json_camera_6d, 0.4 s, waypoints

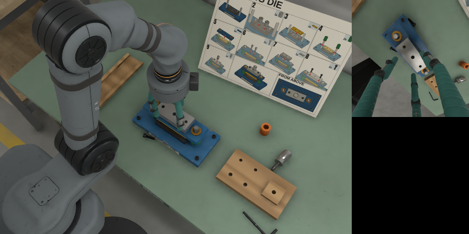R -10 -9 957, 4 48 88, 55 -74 38, 74. Camera 970, -4 -48 -88
{"arm": {"position": [-0.010, -0.009, 0.957], "rotation": [-0.832, -0.469, 0.295, 0.553, -0.743, 0.378], "gripper": 0.074}}

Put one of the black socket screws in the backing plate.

{"arm": {"position": [-0.035, -0.008, 0.951], "rotation": [-0.981, -0.147, 0.127, 0.189, -0.867, 0.462], "gripper": 0.031}}
